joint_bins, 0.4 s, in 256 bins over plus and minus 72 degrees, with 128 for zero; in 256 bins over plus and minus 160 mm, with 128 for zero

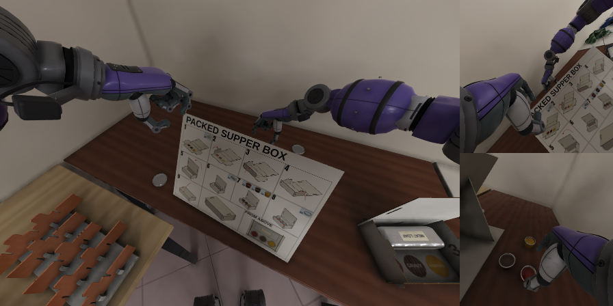R joints 106 51 -100 81 119 -38 -26, 572 -171 918, -11 23 -97, 73 67 7, 46, tips 15 5 124, 15 87 125, 6 44 74, -10 41 66. L joints 96 61 -54 131 84 -59 15, 431 84 1122, 16 -22 -96, -56 78 -27, 15, tips 17 -26 106, 17 -68 108, 6 -44 74, -10 -40 66. Torso joints 449. Base. Head -5 50. Camera 156 -7 1329, 64 -6 -77, -9 -100 0

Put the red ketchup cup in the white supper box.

121 119 131 114 133 124 116 120 128 127 128 128 129 128 127 128 129 128 128 128 127 128 128 128 128 128 128 40 128 128 128 128 128 128 128 128 128 128 128 128 129 128 128 128 128 128
